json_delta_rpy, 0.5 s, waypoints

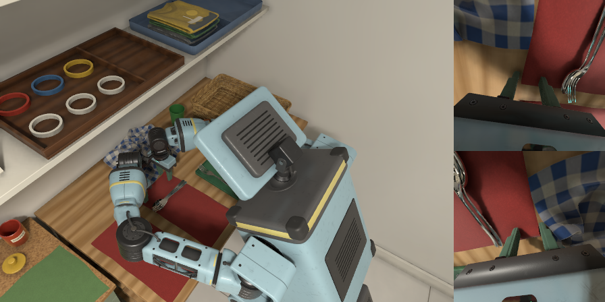R 616 18 816, -7 0 -100, 100 -1 -7, 40. L 620 157 816, -5 0 -100, -100 -1 5, 41. Base. Camera 11 573 1867, 33 -58 -74, -83 -56 7

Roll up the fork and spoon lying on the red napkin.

{"right": {"position": {"x": 0.0, "y": 0.0, "z": -4.0}, "rotation": {"roll": -0.1, "pitch": 0.0, "yaw": 0.0}}, "left": {"position": {"x": 0.0, "y": 0.0, "z": -4.0}, "rotation": {"roll": 0.0, "pitch": -0.1, "yaw": 0.0}}}
